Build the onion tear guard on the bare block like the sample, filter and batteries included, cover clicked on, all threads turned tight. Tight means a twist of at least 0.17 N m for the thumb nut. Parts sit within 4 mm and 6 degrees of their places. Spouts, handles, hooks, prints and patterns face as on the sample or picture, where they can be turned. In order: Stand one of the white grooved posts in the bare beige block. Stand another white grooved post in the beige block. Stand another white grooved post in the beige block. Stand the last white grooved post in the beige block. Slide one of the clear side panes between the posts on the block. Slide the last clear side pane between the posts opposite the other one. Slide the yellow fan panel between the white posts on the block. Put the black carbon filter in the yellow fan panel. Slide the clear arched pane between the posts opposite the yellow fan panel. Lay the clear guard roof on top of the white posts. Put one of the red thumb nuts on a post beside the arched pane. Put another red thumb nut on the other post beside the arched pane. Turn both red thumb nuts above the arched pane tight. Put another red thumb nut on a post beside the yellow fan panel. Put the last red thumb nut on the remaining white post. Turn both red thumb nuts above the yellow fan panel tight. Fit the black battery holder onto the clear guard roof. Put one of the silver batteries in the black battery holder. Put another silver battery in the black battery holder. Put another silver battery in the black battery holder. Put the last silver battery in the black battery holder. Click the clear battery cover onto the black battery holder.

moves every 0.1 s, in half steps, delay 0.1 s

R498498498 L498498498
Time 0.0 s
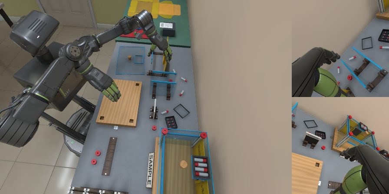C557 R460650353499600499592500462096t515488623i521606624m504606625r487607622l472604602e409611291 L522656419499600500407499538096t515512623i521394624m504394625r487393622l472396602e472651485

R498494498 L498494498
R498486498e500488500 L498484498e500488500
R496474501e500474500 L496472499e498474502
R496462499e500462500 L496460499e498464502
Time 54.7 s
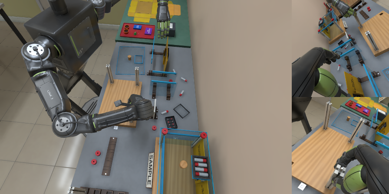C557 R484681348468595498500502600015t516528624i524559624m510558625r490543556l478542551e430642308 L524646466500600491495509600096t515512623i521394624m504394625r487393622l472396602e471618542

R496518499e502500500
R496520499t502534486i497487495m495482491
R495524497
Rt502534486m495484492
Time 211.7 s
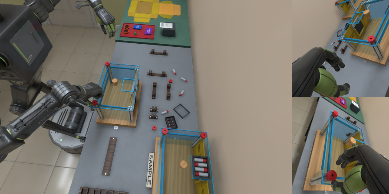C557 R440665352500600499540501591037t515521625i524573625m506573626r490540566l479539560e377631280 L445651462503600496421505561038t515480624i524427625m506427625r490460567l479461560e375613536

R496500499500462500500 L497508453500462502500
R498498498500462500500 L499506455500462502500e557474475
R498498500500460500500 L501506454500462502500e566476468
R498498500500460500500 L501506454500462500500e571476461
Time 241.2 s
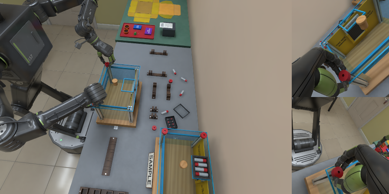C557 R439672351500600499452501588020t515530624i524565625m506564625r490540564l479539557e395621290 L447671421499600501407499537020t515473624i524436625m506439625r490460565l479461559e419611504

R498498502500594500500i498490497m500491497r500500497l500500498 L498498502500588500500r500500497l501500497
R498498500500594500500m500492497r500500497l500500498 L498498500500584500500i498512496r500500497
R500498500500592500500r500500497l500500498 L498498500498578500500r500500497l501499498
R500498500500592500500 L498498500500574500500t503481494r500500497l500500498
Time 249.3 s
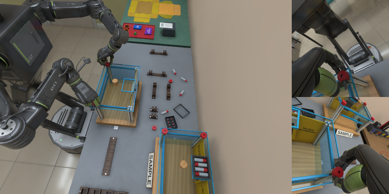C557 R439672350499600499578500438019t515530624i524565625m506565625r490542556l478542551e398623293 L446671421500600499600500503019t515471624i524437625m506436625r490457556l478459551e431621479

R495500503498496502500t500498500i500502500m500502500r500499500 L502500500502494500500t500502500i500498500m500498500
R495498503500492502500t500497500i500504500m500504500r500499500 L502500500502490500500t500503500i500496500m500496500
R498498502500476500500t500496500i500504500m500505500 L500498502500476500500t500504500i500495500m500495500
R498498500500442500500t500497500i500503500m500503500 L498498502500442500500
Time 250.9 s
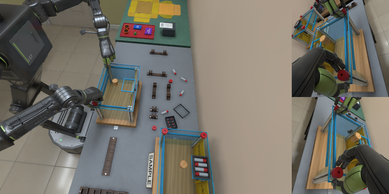C557 R439672351499600498546502589031t514524624i524570625m506570625r490541563l478541556e376619278 L446671421500600501470499595031t515477624i524430626m506430625r490460566l479462559e412615514

R498498502500408500500r500499502l501498503e565504537 L498498500500420500500
R498498502500408500500 L498498500500414500500
R500496502500404500500l501499501 L500498500500404500500
R498498502500400500500 L500496498500400498500
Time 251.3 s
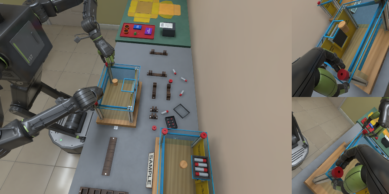C557 R439672350499600499474501597031t514524624i524570625m507570625r490540566l478539560e389621285 L446672421499600501418499557031t515477624i524430626m506430625r490460566l479462559e414615511

R500498502500400498500e569490562 L500496498500398498500e556498416
R498498500500400500500 L498496500500398500500
R498496500500400500500e559488564 L498498500500398500500e546478402
R498498502500416500500e540484553 L496500499502414500500e533458408
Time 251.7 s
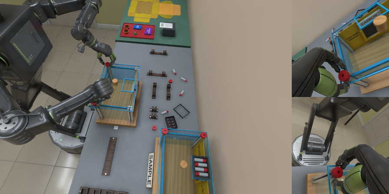C557 R439672351500600500416500554031t514524624i524570625m507570625r490540566l479539560e403620297 L446671421500600499401500487032t515477624i524430626m506430625r490460566l479462559e425616494

R498498502498454500500 L498496502504452501500
R498498502498486500500 L496496501502484500500
L498498502
R498498502500500498500
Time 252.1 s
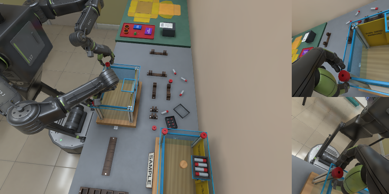C557 R439672350499600500402499518031t514524624i524570625m507570625r490540566l479539560e408618304 L446671421500600500414500449032t515477624i524430626m506430625r490460566l479462559e429610483

hold
hold
Rt501506500i500496500m500496500 Lt500494500i500506500m500505500
R496498501500504500500 L500498502500502500500
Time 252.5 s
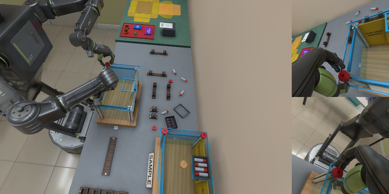C557 R440672351500600500402500517031t514524624i524570625m507570625r490540566l479539560e408618304 L446671421500600500414500449031t515477624i524430626m506430625r490460566l479462559e429611483

R493498503500518500500i500496500m500496500 L500498502500518500500t500495500i500506500m500505500
R496498501500552500500t500500499i500496500m500496500 L500498502500552500500t500500499i500507500m500505500
R498498502500580500500i500495500m500495500 L498498502500582500500i500501500m500505500
R498498502500592500500t500505499i500499500m500499500 L498498502500594500500t500493499i499503499m500501499
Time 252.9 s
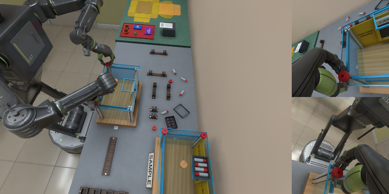C557 R439672351500600500406500535023t515527625i524566625m507566625r490540566l479539560e406619301 L447671421500600500406500465022t515474625i524436626m506436626r490460566l479462559e428610487

R498498502500594500500t501514497i499497498m499497498r500501498l500500498 L496500501500596500500t501484497i499505498m500503498r500500498l500499498
R498498500500594500500t502522494i499494497m499494497r500500497 L496498501500594500500t501477494i498510497m500506497r500500497l501499497
R498498500500592500500t503521493i498491497m499492496r500500497l501500497 L498498502500594502500i498511496m499508496
R498498502500592500500t503519494r500500497 L498500500498592502500t502479493i498513496m499510496r500500497l501499498
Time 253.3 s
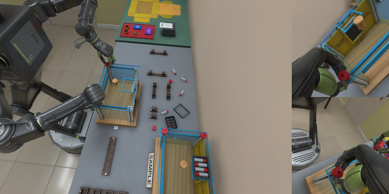C557 R439672351500600499449501586021t514529624i524565625m506565625r490540564l479539558e394621289 L447671421500600501406499533020t515471624i524436626m506437625r491460564l479461557e419611505

R498498502500594500500m500491497r500500497l501501497 L498498502498588500500r500500497l500500498
R500498502500594500500r500500497 L498498502498582500500i498512496l500500498
R500498502500594500500m500492497r500500497l500500498 L500498502500576500500r500500497l500500498
R500498502500592500500r500501497l500500498 L500498502500576500500
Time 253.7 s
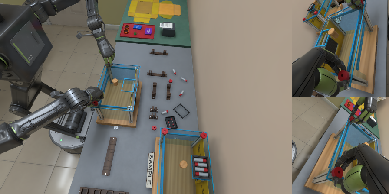C557 R439672351499600498524502597020t515530624i523565625m506564625r490540560l479540554e381620280 L446671421500600501450499587019t515471624i524437626m506437625r491460560l479460554e412611513

R498498500500588500500 L500498500500580500500t502480494r499499497l500499498
R500498500500584500500 L498500502500586500500
R500498502500580500500r499501498l500501499 L498500502500592500500
R500498502500580500500 L498498502500596500500r500499499l500499499
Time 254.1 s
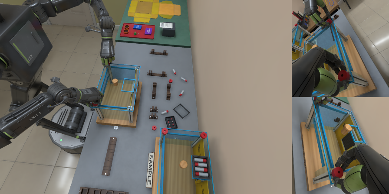C557 R439673351498600498577503564020t514530624i523565625m506565625r490541558l479540553e373618277 L446671421500600501508499600019t515471624i524437626m506437625r490459557l479459552e415614510

R500498500500584500500 L498498502500596500500
R502498500500590500500r500502499l500501499 L496500501500596500500
R502498498498594500500 L495500503500596500500r500499499
R500498498498594500500t508518495m500490497 L497498504500594500500
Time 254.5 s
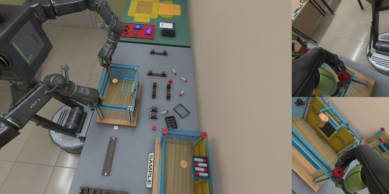C557 R439673351498600499600502507019t510530624i524563625m506565625r490542556l478541551e379619279 L446671421501600500571499571019t515471624i524437626m505437625r490458557l478458551e423620498

R498498498498596500500 L498500502500594500500
R498498502500496500500t511519494m500490496 L498498502500496500500
Rt513519494 Lt498479493i498513496m501508497r500499500
hold
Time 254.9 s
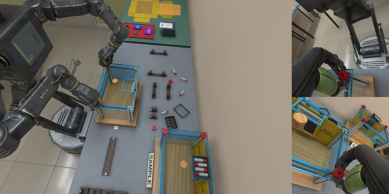C557 R439672351498600499598502482019t511529624i524563624m506564625r490543556l478542551e389621285 L447671421500600499587500550019t515471624i524437626m505437625r490458556l478458551e428622488

hold
L500498500
Le503490496
Rt509521493i498491497
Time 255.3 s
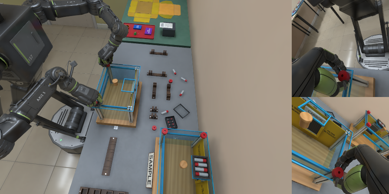C557 R439672351498600499599502484019t513530624i524564625m506564625r490543556l478542551e386621283 L446671420500600499586500552019t514471624i524437626m507437625r490457556l478458551e427622490

R498498502500508500500t510527490i498488496m499487494
R498498502500518500500 Lt503479493i498512496
R498498502500524500500t510528489
R498498502500526500500t511527489
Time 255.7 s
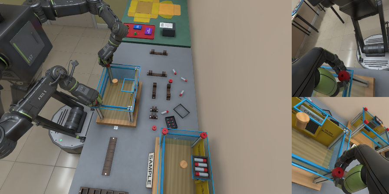C557 R439672351498600499598502478018t512530624i524563625m506564625r490543556l478542551e388622284 L446671420501600499586500552019t514471624i524437626m507437625r490457556l478458551e427621491

R498498502500526500500
R498498500500526500500
R498498500498520500500t515527490i497488496m499485494
R498498500498514500500
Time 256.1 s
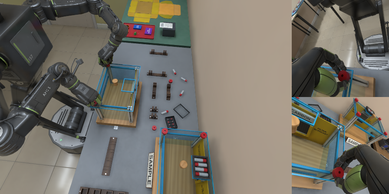C557 R439672351498600500592501460018t509531623i524563624m506565625r490543556l478542551e392623287 L446671420501600499586500552019t514471624i525437626m507437625r490457556l478458551e427621491

R498498500500500500500
Rt517527489
hold
hold
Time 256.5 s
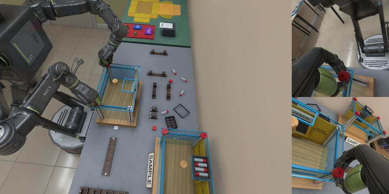C557 R439672351498600500592501460018t510531623i524563625m506565625r490543556l478542551e393623288 L446671420501600499586500552019t514471624i525437626m507437625r490457556l478458551e427621491

hold
Rt515527490m500486494
Rt509513497i498494499m500493498
Rt500499500i500501500m499500500
Rt500498500i500502500m499502500
Rt501496500i500505500m500504500
Rt503493500i500507500m500506500r500498502l500499502 Lt504479493
Rt504494500i499507500m501504500r500499504l501498503
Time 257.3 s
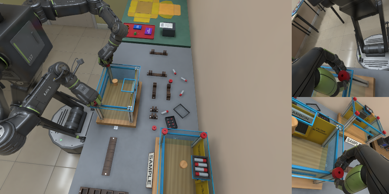C557 R439672351498600499591501459024t510528624i524565625m505567625r490543556l478542551e393623288 L446671420501600499586500552019t514471624i525437626m507437625r490457556l478458551e427621491

Rt504497500i499503500m501501500r500497504l501498505
Rr500499505
Rr500500504
R498496502r500500504l500500502
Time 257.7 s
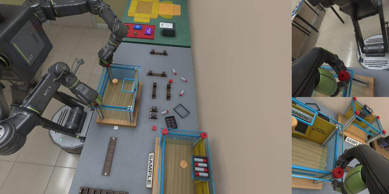C557 R439672351498600499591501459034t514522624i523571625m506571625r490541560l479539555e393623288 L446671420501600499586500552019t515471624i525437626m507437625r490457556l478458551e427621491

R498494502r500500502
R498490502r500500502l500500502
R498482502r500500502
R498472502l500500502
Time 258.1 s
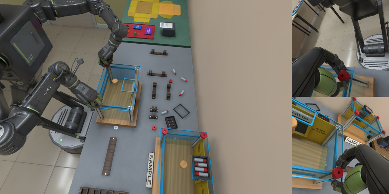C557 R439672351498600499591501459033t514522624i523571625m507571625r490541564l478539558e393622288 L446671420501600499586500552019t515471624i525437626m507437625r490457556l478458551e427621491

R497466493
R495468479
R494476463
R492486450
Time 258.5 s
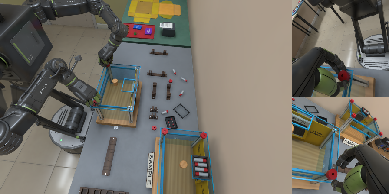C557 R439666349498600499591501459033t514522624i523571625m507571625r490540566l478539560e391620287 L446671420501600499586500552019t515471624i525437626m507437625r490457556l478458551e427621491

R493490452
R494494465
R497496481
hold
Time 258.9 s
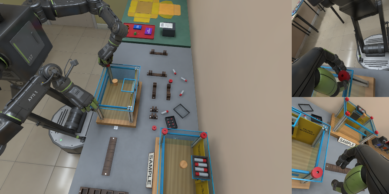C557 R438664340498600500591502459033t514522624i523571625m507571625r490540566l478539560e382619281 L446671420501600499586500552019t515471624i525437626m507437625r490457556l478458551e427621491

hold
R498498502
hold
L498498502500502500500
L498498502500512500500
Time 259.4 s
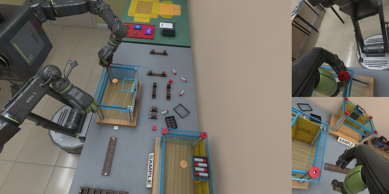C557 R438664339498600500591502459033t514522624i523571625m507571625r490540566l478539560e381619280 L446671420501600499586500552019t515471624i525437626m507437625r490457556l478458551e427621491

L498498502502524502500
L497498504502540502500
L497498504500550500500
L497498504500556498500
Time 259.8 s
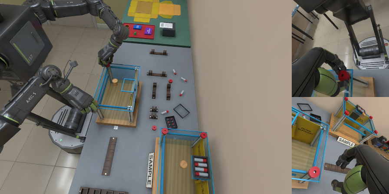C557 R438664338498600500591502459033t514522624i523571625m507571625r490540566l478539560e381619280 L446671420499600500593501536019t518471624i524437626m506438625r490457556l478458551e429621486

L497498504500552500500
L497498504500478500500t496479494i497514496
L497498506500458500500
Lt495479493m500506497
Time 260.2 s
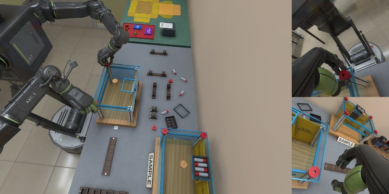C557 R438664338498600500591502459033t514522624i523571625m507571625r490540566l478539560e381619280 L446671420500600500598500519019t521471625i524436626m506439625r490457556l478458551e430622482

hold
hold
L499498504502500500500t499489497i499507498m500504498e500494498
L499500506502496500500t500501500i500501500m500501500e500488502
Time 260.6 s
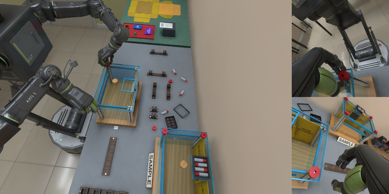C557 R438664339498600500591502459033t514522624i523571625m507571625r490540566l478539560e381619280 L446671420499600499596501527019t517472625i523437626m506438625r490457556l478458551e429623484

L499500506502494498500t500502500i500498500m500498500e500496502
L499498506500486498500t500504500i500496500m500496500e496504512
L499500506500458500500t500505500i500493499m500493500r500501502l500501501
L499500506500428500500t499503500m500493500r500502504l500502504e476504559
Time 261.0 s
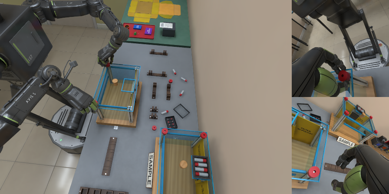C557 R438664338498600500591502459033t514522624i523571625m507571625r490540566l478539560e381619280 L446671420500600501595500532024t517474625i524434626m506435625r490457556l478458551e429622485

L499496504498412500500t499501500i500497499m500496500r500501503l500501503
L498496502498410500500t499499500i500501500m500499500r500501507l501501505e464496571
L496498501498410500500t499499500i500501500m500501500
L496498501500416500500r500501505l501501504
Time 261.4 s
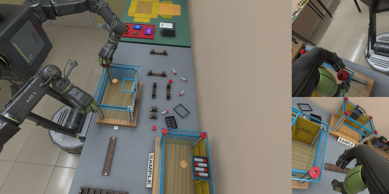C557 R438664339498600500591502459033t514522624i523571625m507571625r490540566l478539560e381619280 L447671421499600501561500579033t516477625i524429625m506429625r490459561l478460555e423622499

L498496500498448500500l500500502e476486537
L498496500498480500500
L498498500l500500501
hold
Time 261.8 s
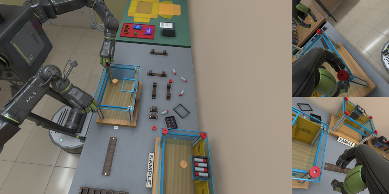C557 R438664339498600500591502459033t514522624i523571625m507571625r490540566l478539560e381619280 L446671421499600500524500597031t515476625i524430625m506430625r490460566l479461559e417620507

hold
hold
L498498502500502500500t500494500i500505500m500505500
hold
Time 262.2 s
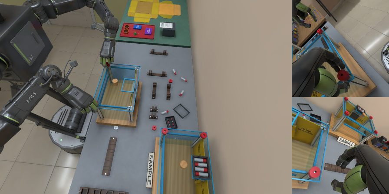C557 R438664339498600500591502459033t514522624i523571625m507571625r490540566l478539560e381619280 L447671421499600500524500597031t515476625i524430625m506430625r490460566l479461560e417620507

L498498500500502500500t500494500i500505500m500505500
Lt500495500i500500499m500499500
L498498502500504500500t500494498i500503499m500503499
Lt501482494i499509498m500509497r500500498l500500498
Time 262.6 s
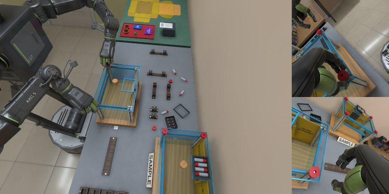C557 R438664339498600500591502459033t514522624i523571625m507571625r490540566l478539560e381619280 L446671421499600500526500597023t516471625i524434625m506433626r490460566l479461560e417620507

L498498500500508500500t502473489i498515496m500515494r500500497l501500497
L498498500500516500500t502472488i498516495m499515493
L498498502500522500500t502471488m499516493r500500497l501499497
L498498502500524500500r500500497
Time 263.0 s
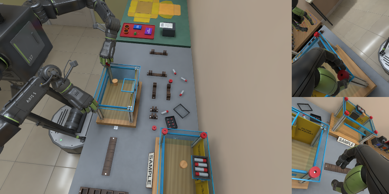C557 R438664339498600500591502459033t514522624i523571625m507571625r490540566l478539560e381619280 L446671421499600500534500594019t517469624i524435625m505435625r490460563l479461557e418620506

L498496500500524498500i497516495l500500498
L498496500500524498500t499472488m500514494r500500497l500500498
L498498502500526500500
L496498501500526500500r500499497l500499498
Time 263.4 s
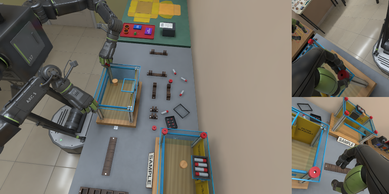C557 R438664339498600500591502459033t514522624i523571625m507571625r490540566l478539560e381619280 L447671421500600500550500586018t520468624i524435625m505436625r491460560l479460554e421621503

L496498501500524500500
L496496501500524500500t494473489m501513495l500499498
L498496502500522500500r499499499
L498498502500516500500
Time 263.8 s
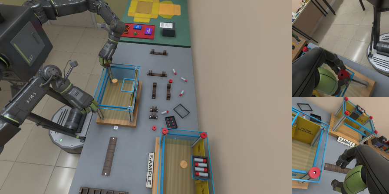C557 R438664339498600500591502459033t514522624i523571625m507571625r490540566l478539560e381619280 L447671421499600500565501576018t521468624i524434626m505437625r491459557l479459552e423622499

L497498504500510500500t492472488i498517494m501511495r499499499l500499499
L495498503500510500500
L498498502502510500500
L498498502502510500500t491472488r500499499
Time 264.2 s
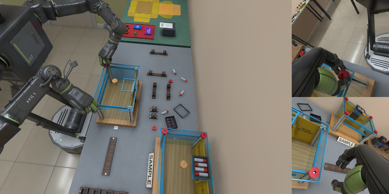C557 R438664339498600500591502459033t514522624i523571625m507571625r490540566l478539560e381619280 L447671421499600500570501571018t521468624i524435626m505437625r490458556l478458551e424623496

L498498502500508500500
L498498502500510498500t489472488
L497498504500510498500
L498498502500510500500
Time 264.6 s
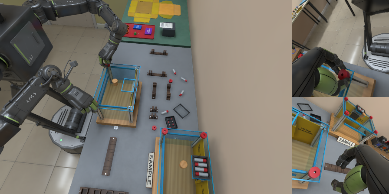C557 R438664339498600500591502459033t514522624i523571625m507571625r490540566l478539560e381619280 L447671421500600500575500567018t520469624i524435626m505437625r490457556l478458550e425623495

L498498502500510500500
L498498502500510500500t489472488
L498498502500510500500
L496498501500510500500
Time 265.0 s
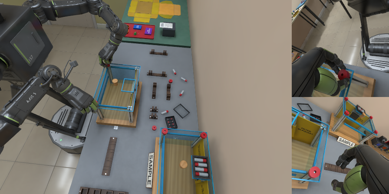C557 R438664339498600500591502459033t514522624i523571625m507571625r490540566l478539560e381619280 L447671421499600500578501562018t518469624i524435626m505437625r490457556l478458550e425623493

L498498502500510500500
L498498502500510500500
L498498502500510500500
L498496502500510498500t489472488
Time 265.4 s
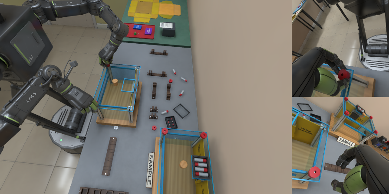C557 R438664339498600500591502459033t514522624i523571625m507571625r490540566l478539560e381619280 L447671421499600500582501558018t518469624i524435626m505437625r490457556l478458550e426623492

L496496501500510498500
L498498502500500500500
hold
hold
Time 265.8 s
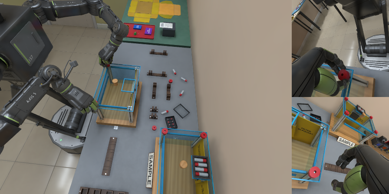C557 R438664339498600500591502459033t514522624i523571625m507571625r490540566l478539560e381619280 L447671421499600500582501557018t516469624i524435625m505437625r490457556l478458550e427623491

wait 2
Lt497476491i498515495m500510496
Lt496488496i499507498m501505498
Lt500501500i500499500m500499500
Lt499503500i500498500m500497500
Lt499504500i500496500m500495500
Lt498507500i500494500m500493500r500502502l500501501
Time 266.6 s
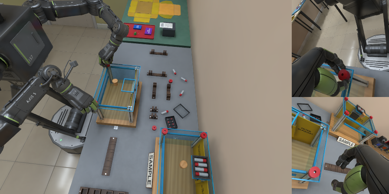C557 R438664339498600500591502459033t514522624i523571625m507571625r490540566l478539560e381619280 L447671420499600500583501556022t516471624i524432626m505435625r490457556l478458550e426623491

Lt499506500i500496500m501495500r500502506l501502505
Lt500503500i500499500m501498500r500501505l500502504
Li500502500r500500503l501501506
Lr500500502
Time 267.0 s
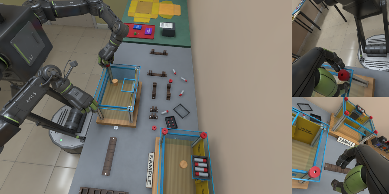C557 R438664339498600500591502459033t514522624i523571625m507571625r490540566l478539560e381619280 L447671421499600500583501556034t515477624i524428626m506429625r490460560l478460554e427623491

L498496502i500501500r500500502l501501504
L498494502r500500502l500500502
L498492502r500500502l500500501
Lr500500502
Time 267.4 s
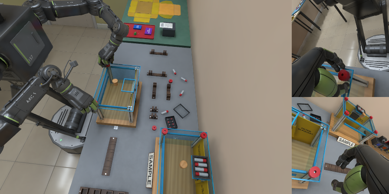C557 R438664339498600500591502459033t514522624i523571625m507571625r490540566l478539560e381619280 L447671421499600500583501556033t515477624i524429626m506429625r490459563l479461559e427623491

L498496502r500500502
hold
hold
L498484502
L498470502
